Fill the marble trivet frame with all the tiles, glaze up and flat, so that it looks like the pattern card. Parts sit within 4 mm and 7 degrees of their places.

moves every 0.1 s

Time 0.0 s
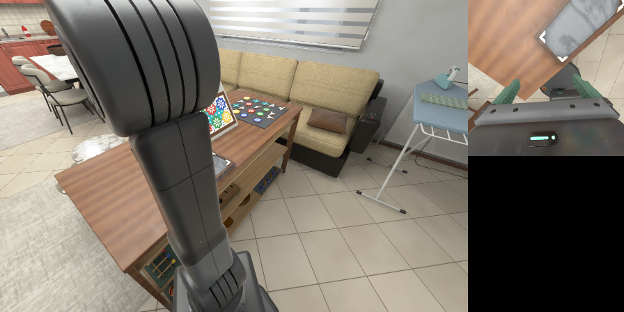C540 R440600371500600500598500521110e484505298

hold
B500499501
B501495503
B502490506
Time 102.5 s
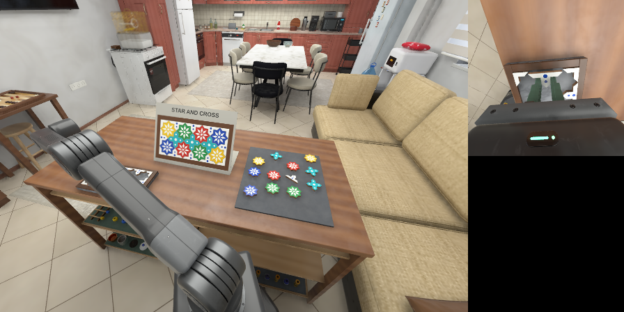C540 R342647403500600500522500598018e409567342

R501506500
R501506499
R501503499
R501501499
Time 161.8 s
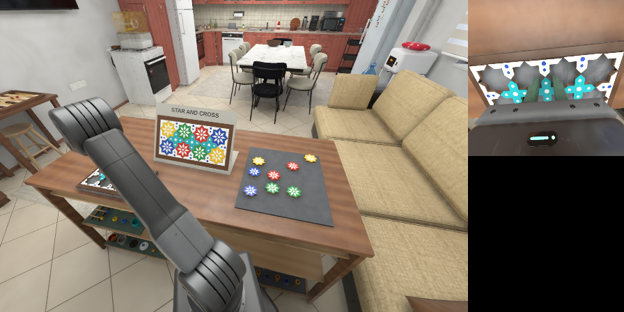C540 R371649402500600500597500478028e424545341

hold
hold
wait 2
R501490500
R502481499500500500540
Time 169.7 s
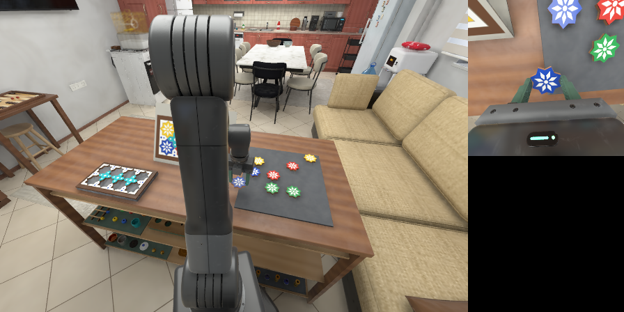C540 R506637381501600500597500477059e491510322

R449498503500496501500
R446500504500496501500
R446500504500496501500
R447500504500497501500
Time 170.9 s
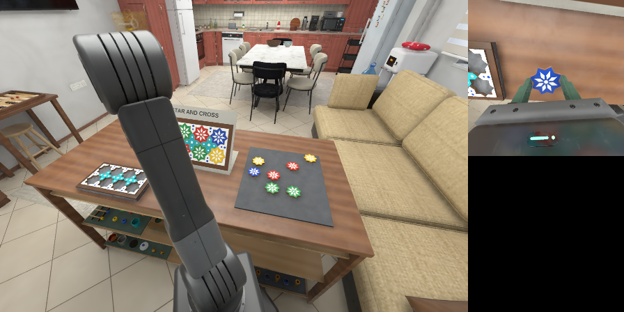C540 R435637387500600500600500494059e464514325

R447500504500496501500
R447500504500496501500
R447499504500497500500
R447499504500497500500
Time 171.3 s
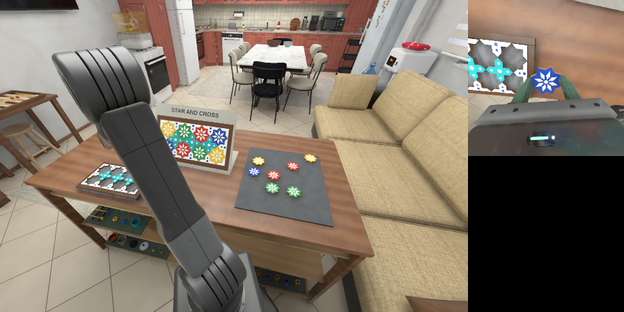C540 R411637389501600500600499499059e453520328

R448500504500496501500
R448500504500496501500
R448499503500496501500
R448499503500496501500
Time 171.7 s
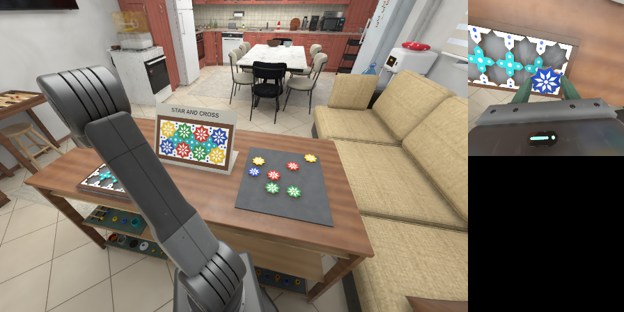C540 R388637391500600500600500505059e440527331

R448499504500497501500
R448501504500497501500
R448503503500496501500
R448505504500496501500
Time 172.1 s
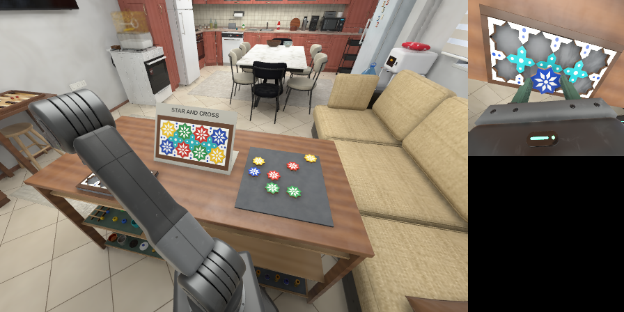C540 R364638392500600499599500511059e426539333

R449507504501496501500
R456509503501497500500
R464509502500497500500
R474507502500497501500
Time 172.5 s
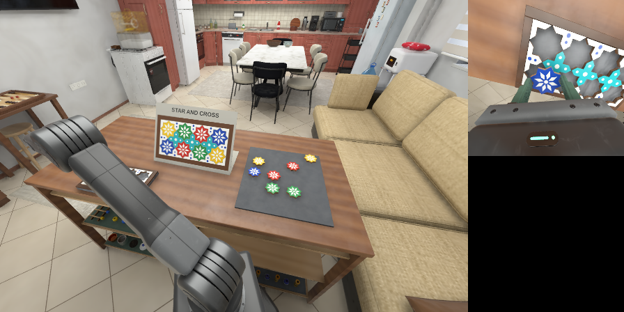C540 R346643394500600499599500516059e414554336

R484505501500498501500
R493502500
hold
hold
hold
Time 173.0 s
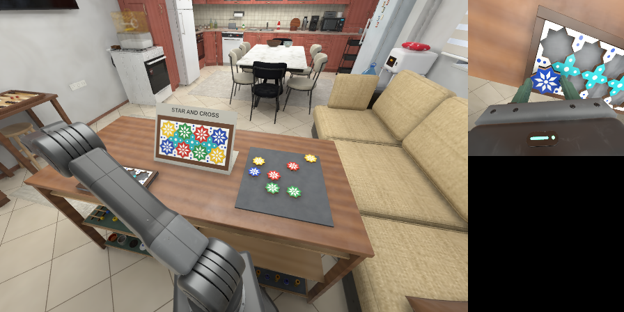C540 R343644394500600499599500517059e411559337

hold
hold
R502498500
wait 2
R501498499
hold
R501499499
R501501499
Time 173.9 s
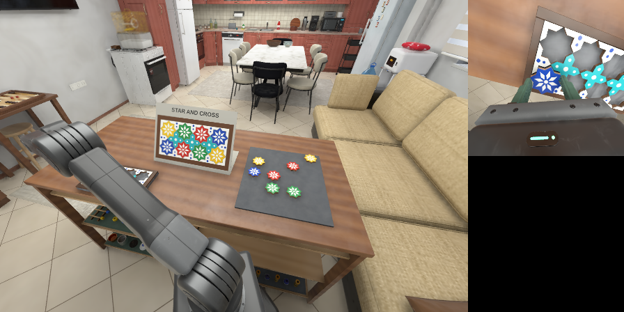C540 R343644394500600499599500517059e411558337

R501503498501499501500
R501503498
R501501499
R501501500
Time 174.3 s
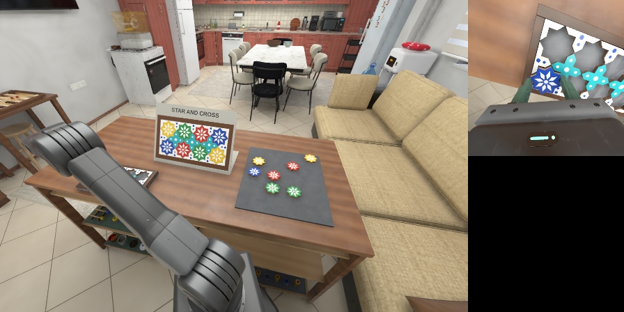C540 R343645394499600500598501518059e411558336

R501502500
R501502499
R501502499
hold
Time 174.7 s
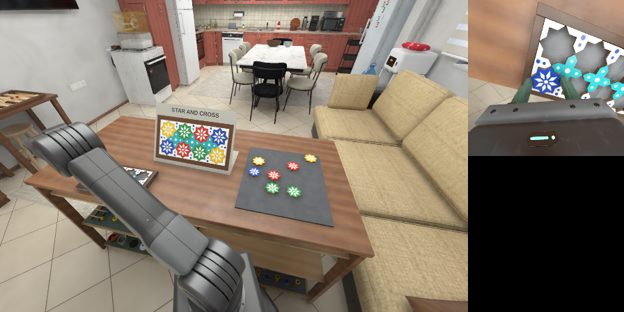C540 R343647394499600500598501518059e411559336

hold
hold
R501499499500500500510
R501499499500500500508
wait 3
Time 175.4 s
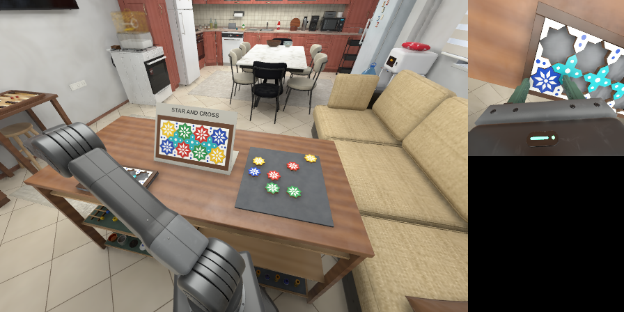C540 R343647394499600500598501518067e410559336

hold
hold
hold
R501490500
R503482500500500500505
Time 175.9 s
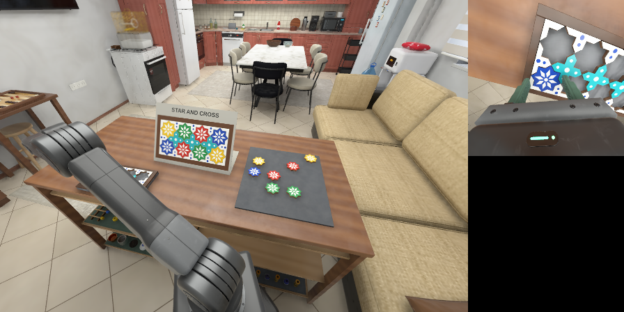C540 R343644394499600500598501518067e411558336

R510479499
R519482498500499500500
R530486498
R539491498500499500500
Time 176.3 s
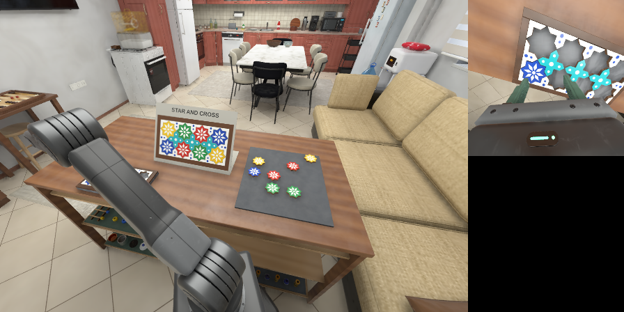C540 R353638394499600500598501519072e417549335

R547495497
R552497496500499500500
R554498496
R555499497500499499500
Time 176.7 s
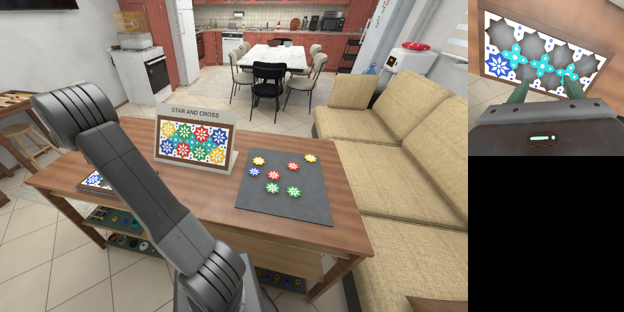C540 R375637392499600500598501520072e430535333

R555499497
R554499497500499500500
R554499496500499500500
R554499496500499499500
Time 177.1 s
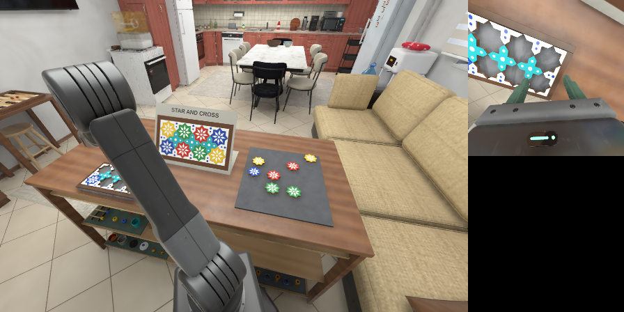C540 R399637391499600500598501522072e443525331

R554498497500499499500
R554499497
R554499497500499500500
R554499497
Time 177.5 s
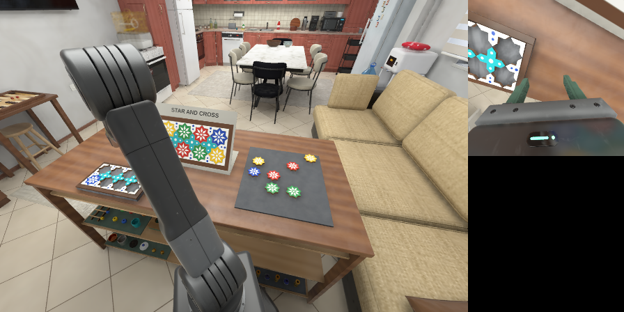C540 R423637390499600500597501523072e455519328

R554499497500499499500
R554499496
R554499496500499499500
R554499497500498499500
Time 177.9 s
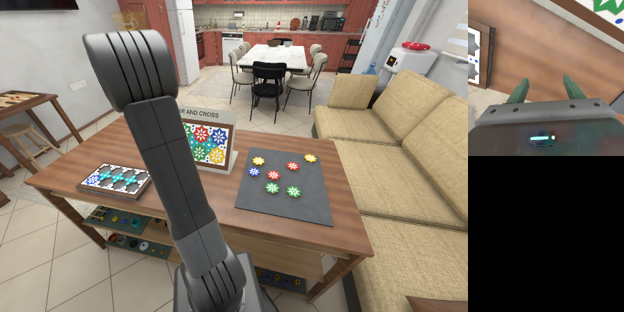C540 R446637389499600500597501525072e467514326

R554499497
R554500497
R554499497500499500500
R553499497
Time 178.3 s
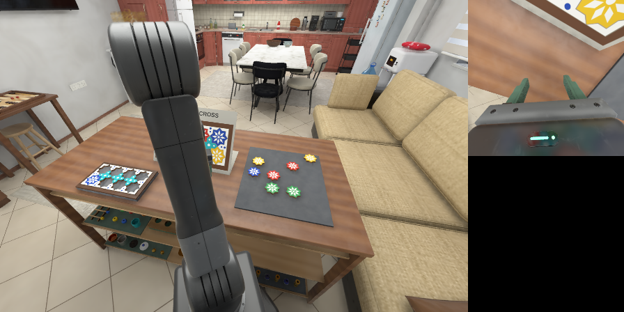C540 R470637387499600500596501527072e477512324

R553499497500499499500
R554500497
R554500497500499499500
R554500497
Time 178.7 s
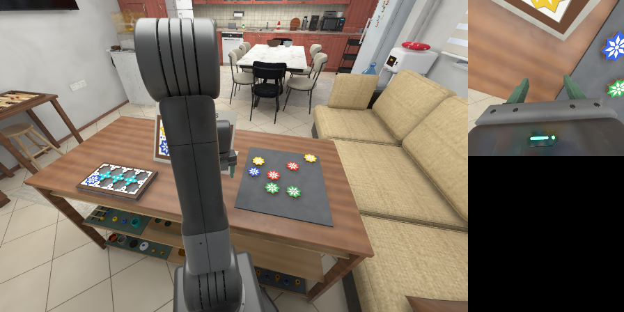C540 R494637386499600500596501528072e485511324

R554499497500499499500
R553499498
R553502498500499499500
R554505498500498499500
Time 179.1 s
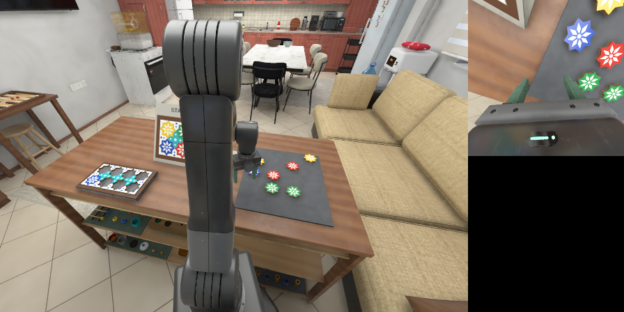C540 R517638385499600500595501530072e494511325

R554507498
R552509497
R546511498500499499500
R538512499
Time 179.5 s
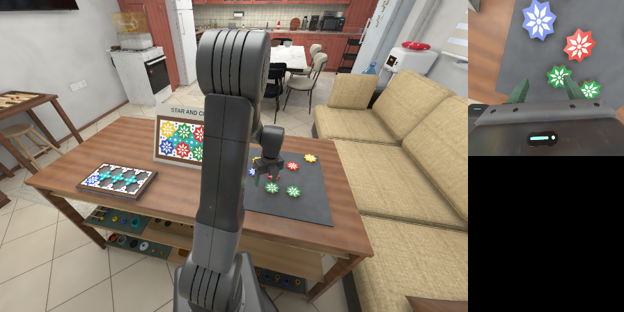C540 R539642384499600499595501531072e503514331

R528510499
R518507499500499499500
R508503500
R502501500
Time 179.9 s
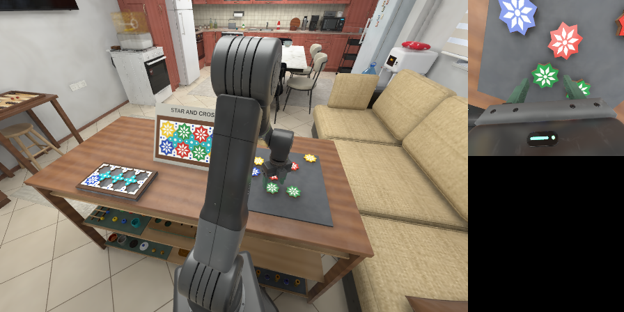C540 R545645384500600499595501532072e508517335

hold
hold
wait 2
R498499499
hold
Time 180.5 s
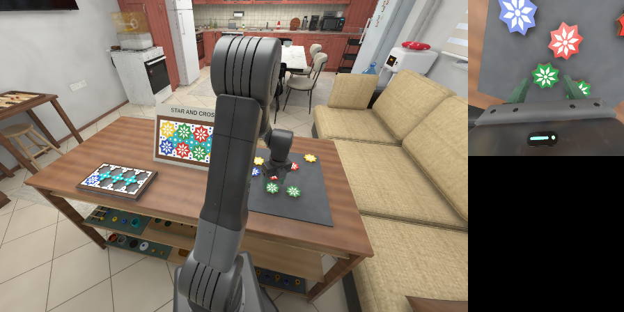C540 R545645384500600499595500532072e508517335

R498500499
hold
hold
hold
R500503500
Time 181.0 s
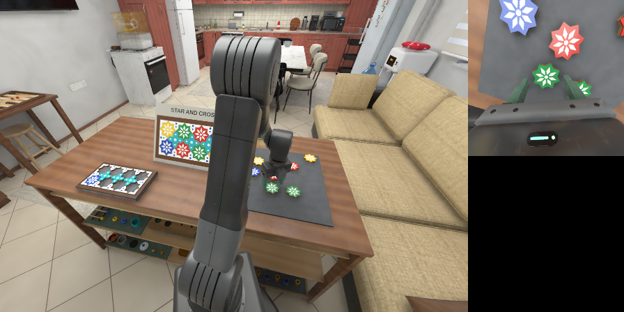C540 R545645384500600499595500532072e508517335

R500508500501501500500
R500509500
R499508500
R499506500
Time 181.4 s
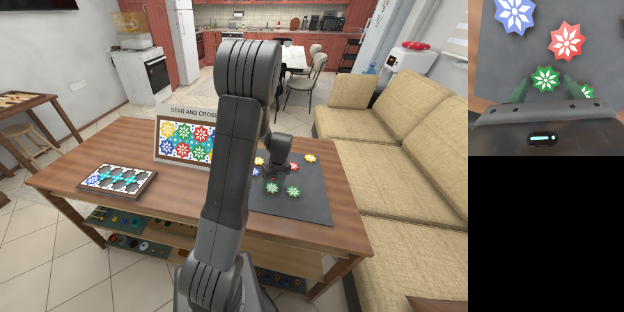C540 R545649384500600500595500531072e509518338

R499504499
hold
hold
R500499500500500500477
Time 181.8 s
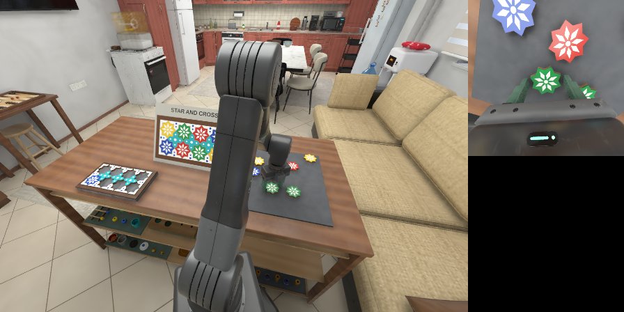C540 R545650384500600500595500531072e510519338

hold
hold
R499499499
hold
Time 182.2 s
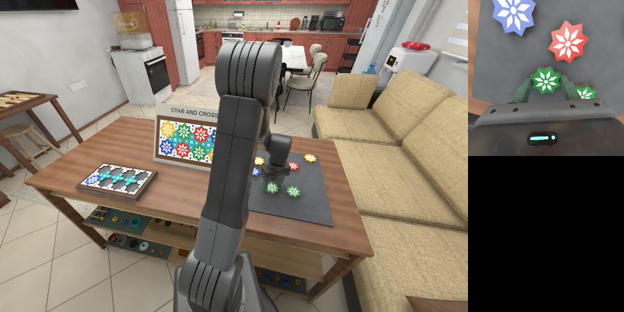C540 R545650384499600500595500531059e510519339

hold
hold
hold
R500491499
R498482499
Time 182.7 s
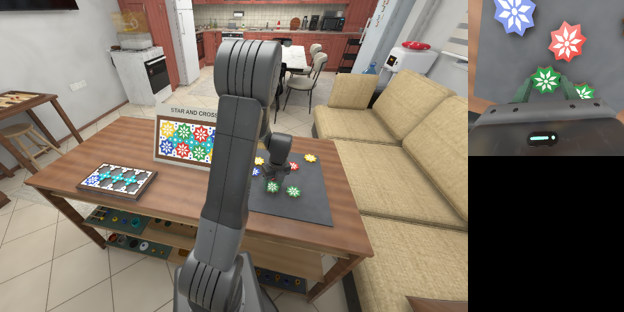C540 R545647384500600500595500531058e509518337

R490476500
R481474502
R470479503500501500500
R460486504
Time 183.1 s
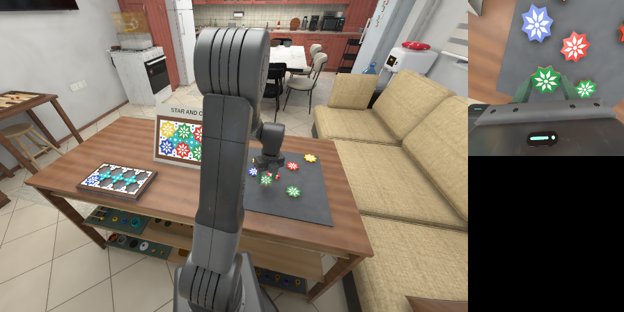C540 R535638385500600500595500530058e503513330

R452493505500501500500
R447497506
R445500506500501501500
R445500507
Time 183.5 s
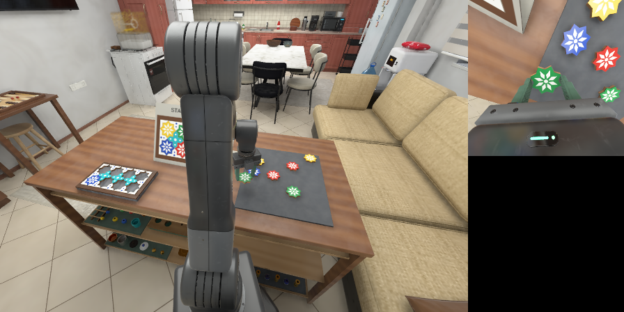C540 R512637388500600500596500529058e493512327

R445500507500501501500
R445499506500502501500
R445499506
R445500507
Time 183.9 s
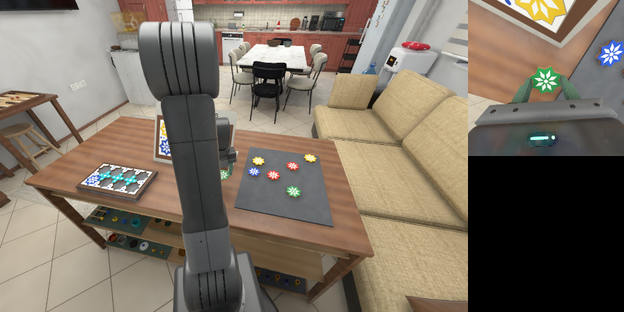C540 R488637391500600500596500527058e485512327

R445500507500501501500
R445500507
R445500506500501501500
R445500506
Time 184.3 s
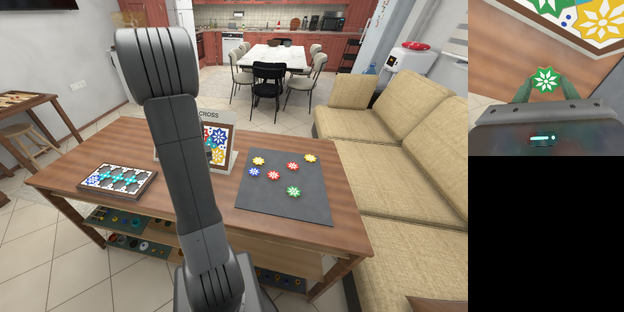C540 R464637394500600500597500526058e475513328

R446499507501501501500
R446500507501502501500
R445500506
R445500507500501500500
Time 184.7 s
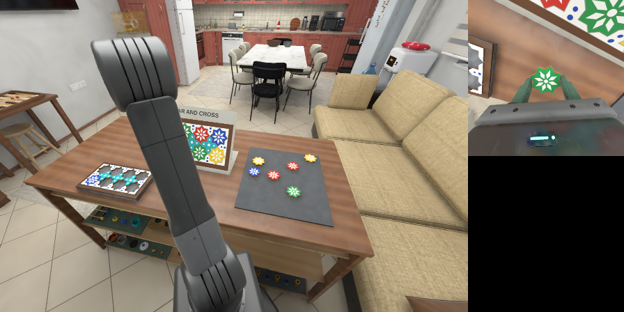C540 R439637397500600500597500524058e465517331

R446499507
R446499507500501501500
R446499506500502501500
R446500506
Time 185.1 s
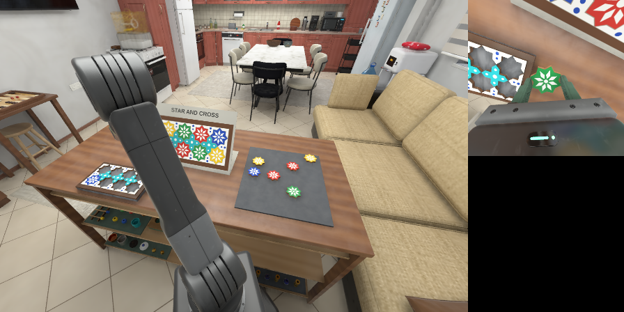C540 R415637400500600500598500522058e453522334

R446500506500501501500
R447500506
R447501506500501501500
R447503506
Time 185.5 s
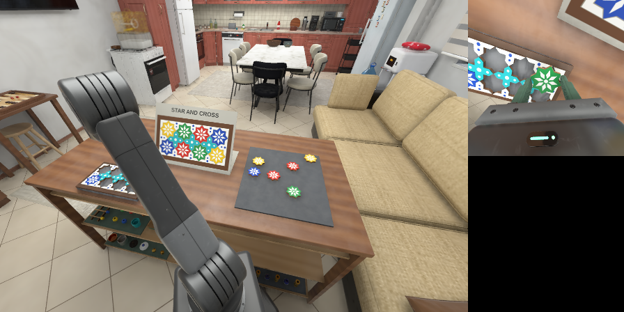C540 R391638403500600500598500520058e440531338

R447505506500501501500
R448507506
R454508506500501501500
R463509504
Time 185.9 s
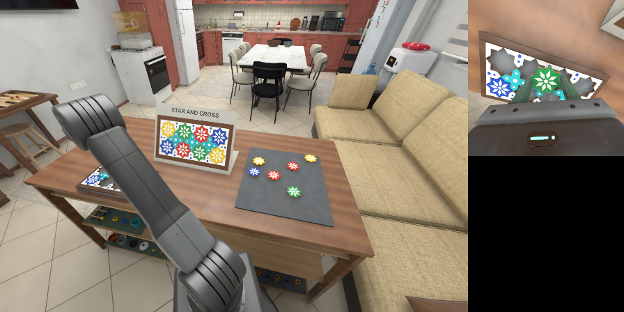C540 R369641406500600500598500519058e427544341

R474507503501501501500
R483505502
R492502501
hold
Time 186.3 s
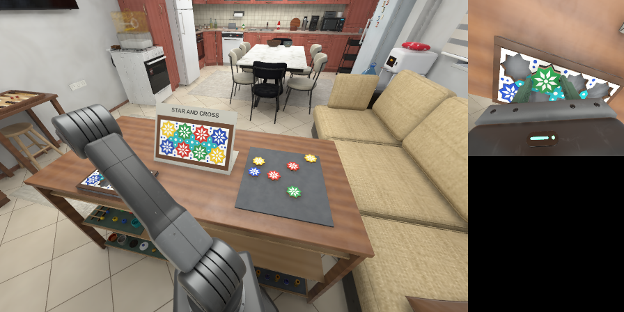C540 R363644407499600500598501518058e421550343

hold
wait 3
R503498499
hold
hold
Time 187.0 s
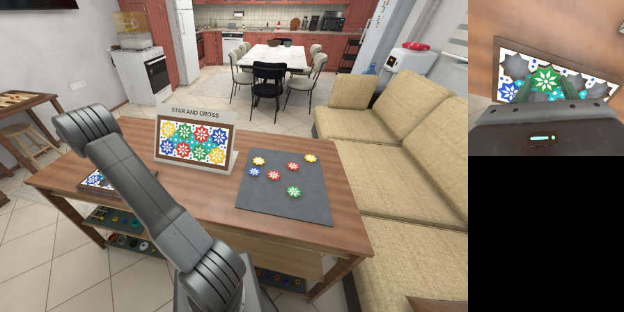C540 R363644407499600500598501518058e421550342

hold
hold
R501501500499501500500
R500503500499502500500
R500503500
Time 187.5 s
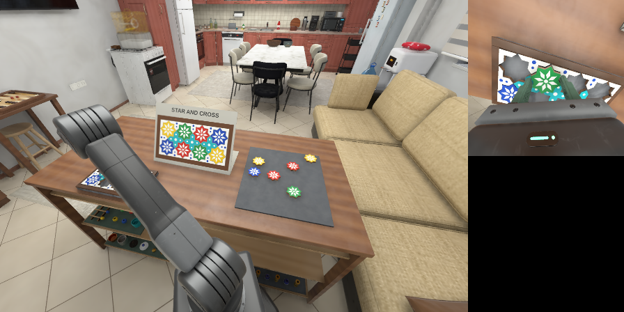C540 R363645407499600499599501516058e421551343

R501502500
R501501500
R501502499
R501502499
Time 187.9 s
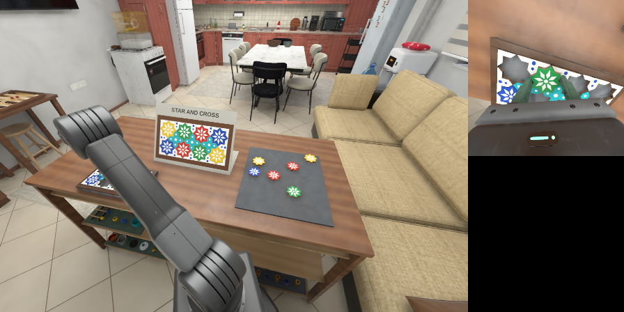C540 R363646407499600499599501516058e421551343

R501502499
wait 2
R501499500
hold
R501499499500500500510
R501499499500500500508
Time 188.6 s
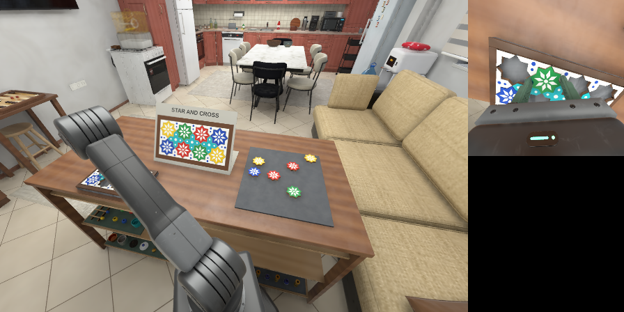C540 R363647407499600499599501516058e420552344

hold
hold
hold
hold
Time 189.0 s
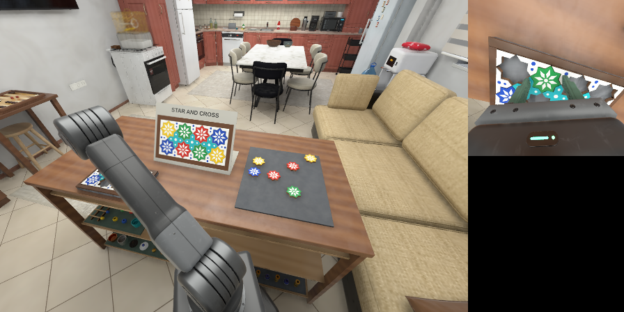C540 R363647407499600499599501517066e420552344

hold
hold
R501490499
R502481499500500500505
R510478498
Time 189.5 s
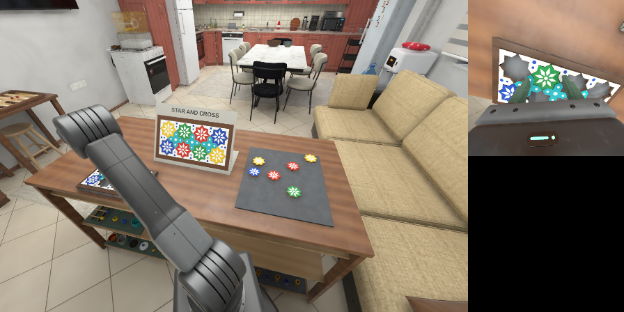C540 R363643407499600499599501517066e421550343

R519479497
R529482495
R538485493500501500500
R546488492
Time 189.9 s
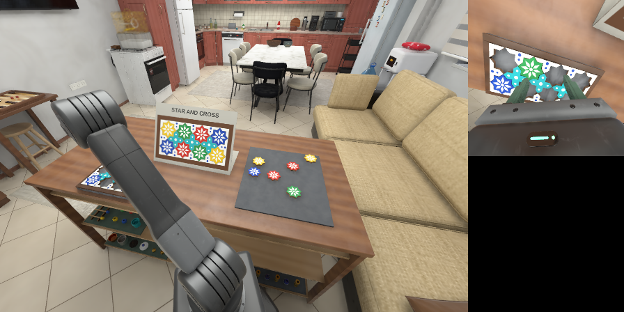C540 R375636405499600499599501516071e430540340

R551491492500501500500
R552493493
R553493493
R553494493500501499500
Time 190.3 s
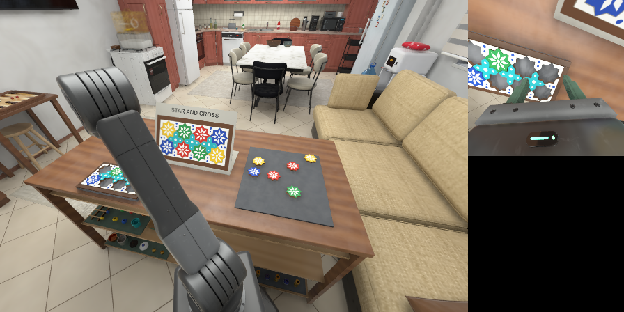C540 R397633402499600499599501515071e444528336

R553494493
R553495494500501500500
R553495495
R553496496
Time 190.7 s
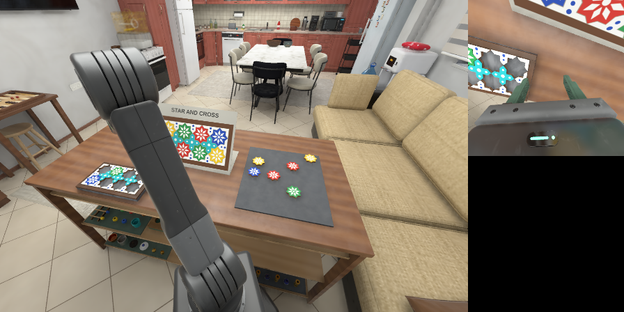C540 R420631400499600500599501514071e456520332

R554496496500501499500
R554497496
R553497496
R553498497500501499500
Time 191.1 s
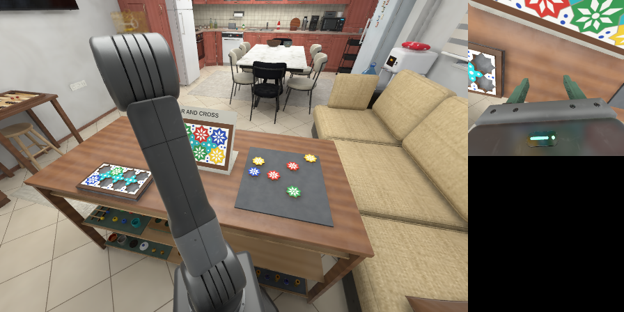C540 R444630398499600500599501513071e468515328

R553499498
R553499499
R553500499501501500500
R553501499
